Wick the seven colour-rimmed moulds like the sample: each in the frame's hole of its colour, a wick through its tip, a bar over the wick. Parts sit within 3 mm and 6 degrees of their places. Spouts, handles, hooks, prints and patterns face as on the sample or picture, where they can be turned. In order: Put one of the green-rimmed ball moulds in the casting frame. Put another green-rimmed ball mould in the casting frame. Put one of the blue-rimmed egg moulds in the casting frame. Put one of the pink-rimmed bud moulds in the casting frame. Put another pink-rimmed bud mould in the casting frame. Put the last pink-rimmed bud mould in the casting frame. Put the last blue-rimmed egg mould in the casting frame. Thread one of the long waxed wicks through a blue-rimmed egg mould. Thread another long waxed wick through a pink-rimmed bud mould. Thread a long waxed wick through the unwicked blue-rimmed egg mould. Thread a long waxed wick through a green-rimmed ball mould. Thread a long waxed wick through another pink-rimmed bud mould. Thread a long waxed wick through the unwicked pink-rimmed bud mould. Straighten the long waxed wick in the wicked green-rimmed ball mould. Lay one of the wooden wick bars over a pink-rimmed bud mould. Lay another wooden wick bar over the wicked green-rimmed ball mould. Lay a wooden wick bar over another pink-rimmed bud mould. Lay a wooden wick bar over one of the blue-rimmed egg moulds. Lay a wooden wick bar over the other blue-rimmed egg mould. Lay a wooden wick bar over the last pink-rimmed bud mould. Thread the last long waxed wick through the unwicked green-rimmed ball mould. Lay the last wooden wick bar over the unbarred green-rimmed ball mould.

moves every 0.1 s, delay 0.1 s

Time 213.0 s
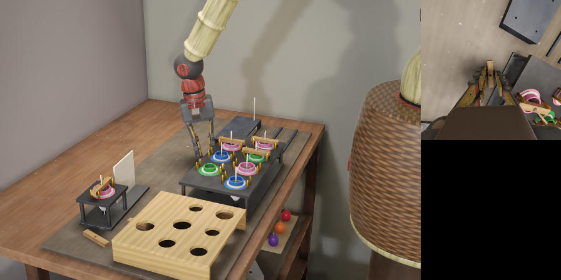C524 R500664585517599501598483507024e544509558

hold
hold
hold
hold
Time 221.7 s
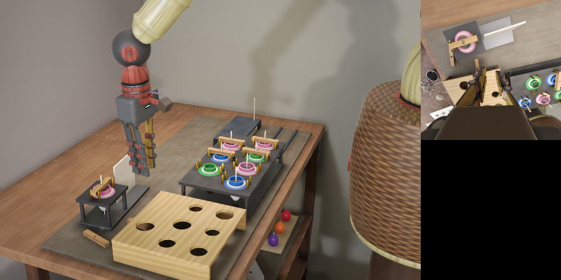C524 R463635512504600505554494584024e540493514

R461501462501504501500
R461503462501505500500
R462507463501505500500
R469520469500504500500
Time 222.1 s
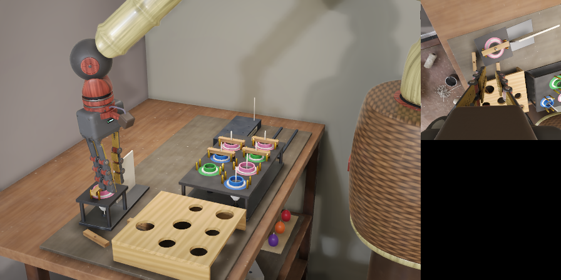C524 R447636496506600506559491580024e532505504

R477531477500502501500
R487538486500501501500
R493535493
R499527498
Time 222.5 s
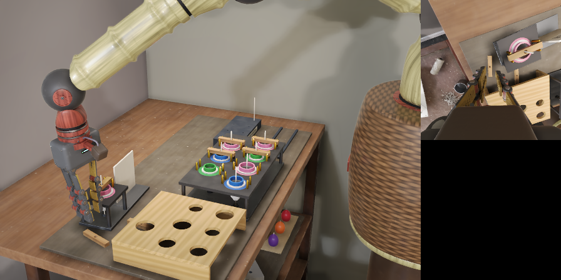C524 R438650487507600507562490578024e525525498

R501517500
R501507501
R502502501
hold
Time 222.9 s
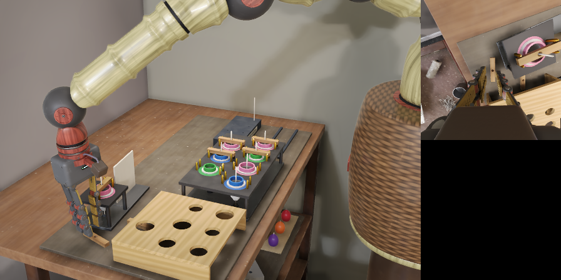C524 R437657486506600507562491578024e523532498

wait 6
R502497501
hold
hold
R503498500500501500500
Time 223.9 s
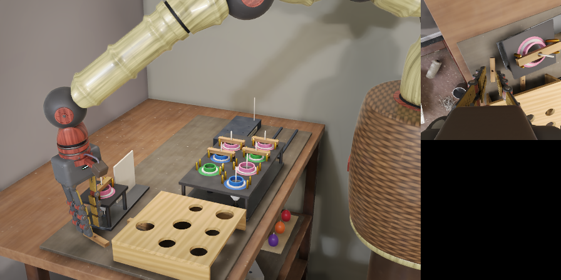C524 R437657486506600507562491578024e523532498

hold
hold
R503501502
R504505503
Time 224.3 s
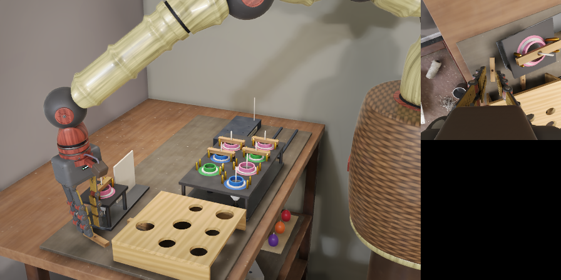C524 R437657486506600507562491578024e523532498

R505511504
R505513504
R504512503
R503508502
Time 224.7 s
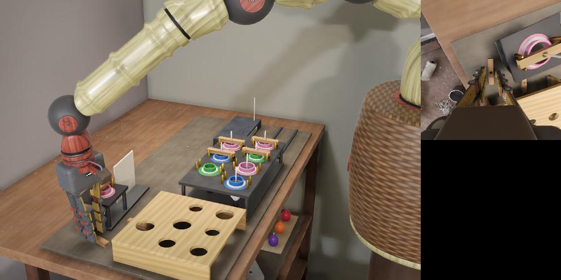C524 R439662488506600507562491578024e523535498

R502503501
hold
hold
hold
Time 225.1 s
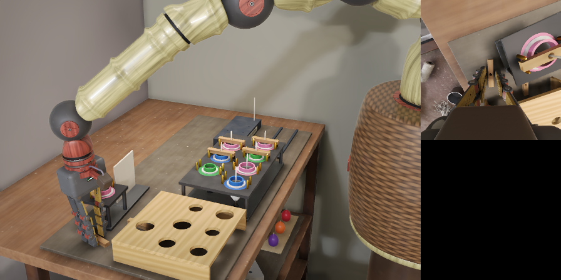C524 R439664488506600507562491578024e523536498

R502498501500500500485
hold
hold
hold
hold
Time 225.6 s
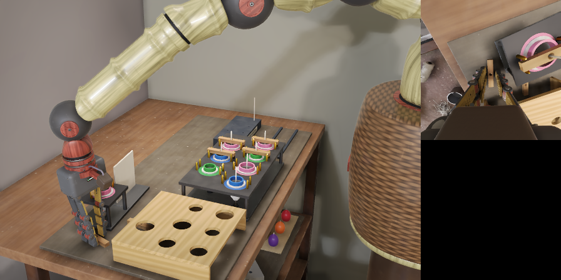C524 R439664488506600507562491578024e523537498

hold
hold
hold
hold
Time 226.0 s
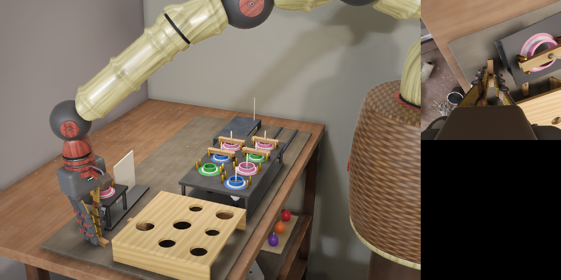C524 R439664488506600507562491578013e523537498

R502497501500500501494
R502496501
R502490500
R502483500
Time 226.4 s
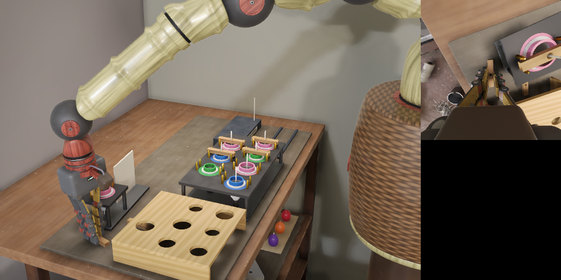C524 R439664488505600507562491578013e523536498

R501469500
R502458501
R503448501
R508446503
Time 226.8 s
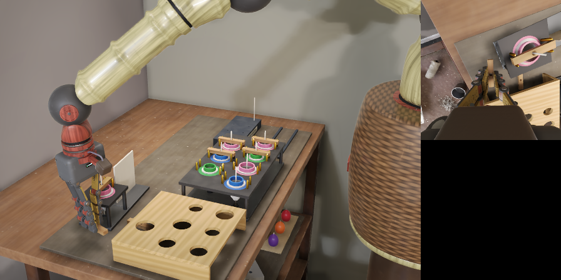C524 R439654488505600507562492578013e524527499

R522455509499498499500
R539469516499497500500
R551482521499495500500
R554486522498494500500
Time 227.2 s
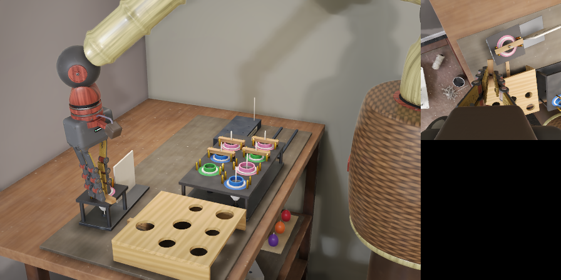C524 R446637491504600506561493579013e531507501

R555489522498493500500
R554490522499494500500
R554491522499494500500
R554491522499494500500
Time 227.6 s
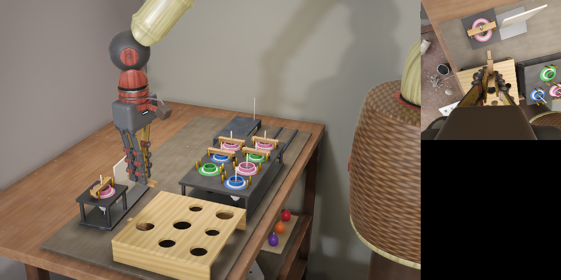C524 R468632500502600504554496584013e543489506

R555490523499494500500
R555490523499494500500
R555490522498494500500
R553491521498494500500
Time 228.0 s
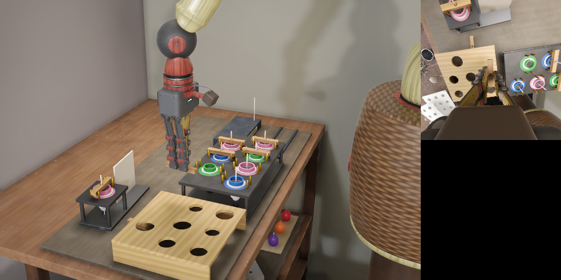C524 R490629509500600502546498589013e556477512

R547493519499494500500
R540497516499495500500
R527503511500497499500
R516507506
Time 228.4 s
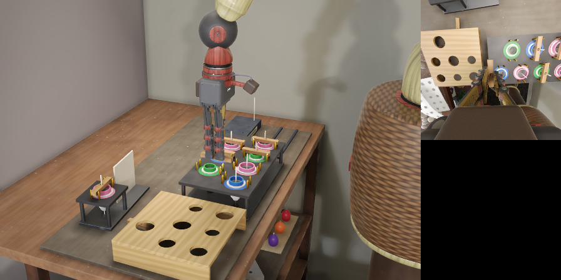C524 R509626517499600500539501592013e567469517

R506506503
R502501501500500500500
hold
hold
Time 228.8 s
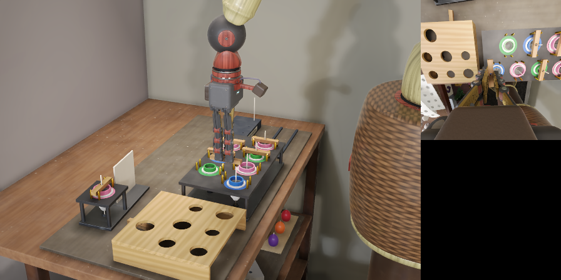C524 R512629519500600500538500593013e567469518

R502498501
hold
hold
hold
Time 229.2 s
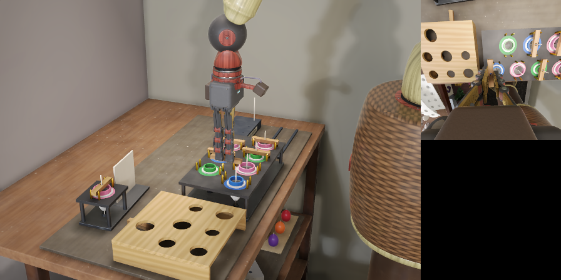C524 R513629519500600500538500593013e567469518

hold
R501499500
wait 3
R507501504
R514504507
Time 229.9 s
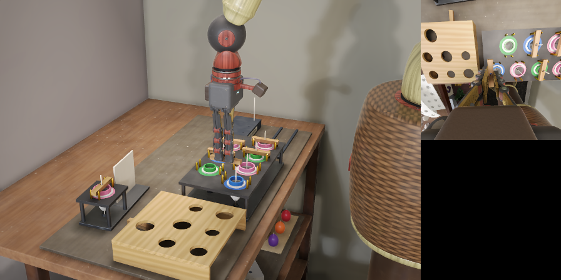C524 R512629519500600500538500593013e567469518

R517508509
R515510507
R510513504
R504515502
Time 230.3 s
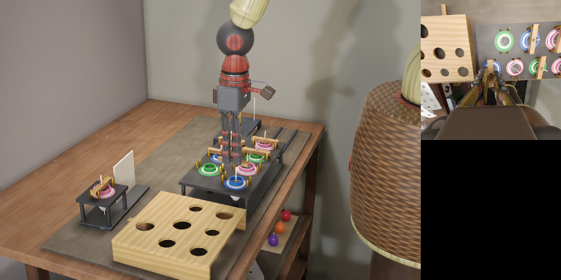C524 R517632522500600500538500593013e567470519

R502516500
R502517500
R503515500
R503513500
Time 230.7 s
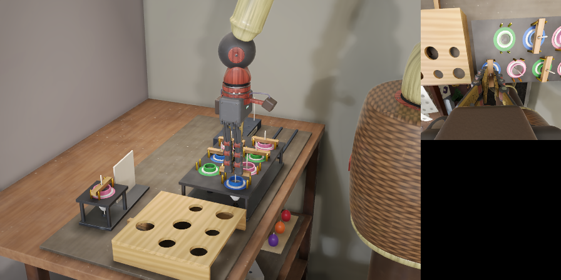C524 R518639522500600500538500593013e563475520

R502507500
hold
hold
R501498500
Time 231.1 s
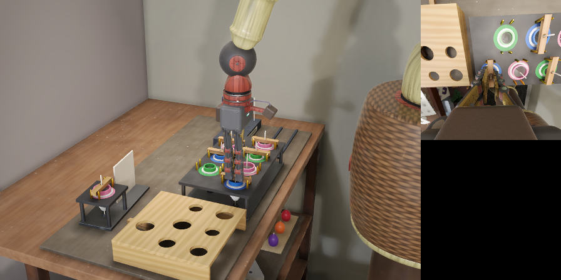C524 R519643522500600500538500593013e561477520

hold
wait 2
R501498500500500500511
hold
hold
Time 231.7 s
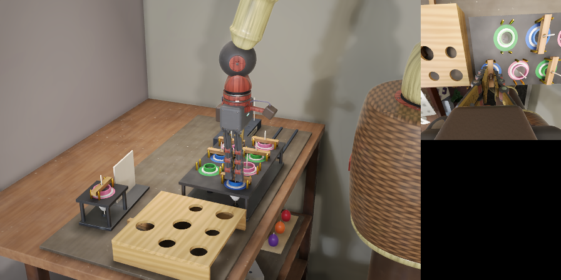C524 R519643522500600500538500593013e561477520

hold
R502499501
hold
R502496501
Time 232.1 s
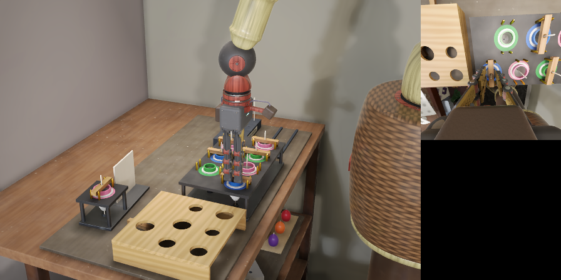C524 R518643521500600500538500593024e561477520

R501489501
R499480500
R493469498
R481468494500501501500
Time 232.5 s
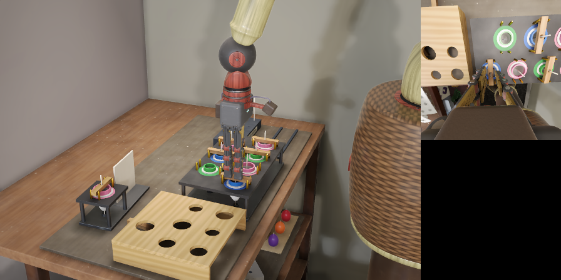C524 R518640522500600500538500593024e563475520

R463480490500502500500
R450496486500503500500
R443506484499504500500
R443509484499504500500
